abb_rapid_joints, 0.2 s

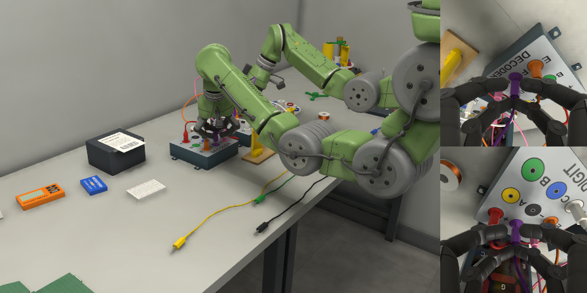R joints 2 36 27 54 157 116 14, 728 -156 86, 38 25 -89, -62 78 -4, 12, tips 18 -14 131, 18 14 130, -18 6 144, -18 -6 143. L joints -6 17 50 53 153 126 15, 646 60 87, 26 -33 -91, 69 72 -6, 12, tips 18 14 131, 18 -14 130, -18 -6 145, -18 7 143. Torso joints 601. Base. Camera -57 864 560, 59 -68 -43, -76 -65 0
T_ROB_R: MoveAbsJ [2.2,35.5,27.2,54.3,156.7,115.8,14.3], vmax, fine, tool0;
T_ROB_R: g_MoveTo 11.6;
T_ROB_R: Set_thumb [18.4,-13.7,130.9];
T_ROB_R: Set_index [18.4,13.9,130.3];
T_ROB_R: Set_middle [-18.4,6.1,143.6];
T_ROB_R: Set_ring [-18.4,-5.9,143.1];
T_ROB_L: MoveAbsJ [-6.2,17.0,50.2,52.8,153.3,126.2,14.6], vmax, fine, tool0;
T_ROB_L: g_MoveTo 11.8;
T_ROB_L: Set_thumb [18.4,13.9,130.8];
T_ROB_L: Set_index [18.4,-13.9,130.2];
T_ROB_L: Set_middle [-18.4,-6.2,144.9];
T_ROB_L: Set_ring [-18.4,6.6,143.0];
Set_torso [601.2];
Set_base [0.0,0.0,0.0];

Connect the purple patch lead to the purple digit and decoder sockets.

T_ROB_R: MoveAbsJ [2.1,35.3,26.5,54.2,157.2,114.7,14.7], vmax, fine, tool0;
T_ROB_R: Set_thumb [18.4,-13.7,130.1];
T_ROB_R: Set_index [18.4,14.1,130.4];
T_ROB_R: Set_middle [-18.4,-10.3,135.2];
T_ROB_R: Set_ring [-18.4,5.7,137.7];
T_ROB_L: MoveAbsJ [-6.2,16.8,49.3,52.8,153.9,125.1,15.0], vmax, fine, tool0;
T_ROB_L: g_MoveTo 12.0;
T_ROB_L: Set_thumb [18.4,14.4,130.1];
T_ROB_L: Set_index [18.4,-14.1,130.3];
T_ROB_L: Set_middle [-18.4,12.2,135.0];
T_ROB_L: Set_ring [-18.4,-0.9,140.6];
Set_base [0.0,0.1,0.0];
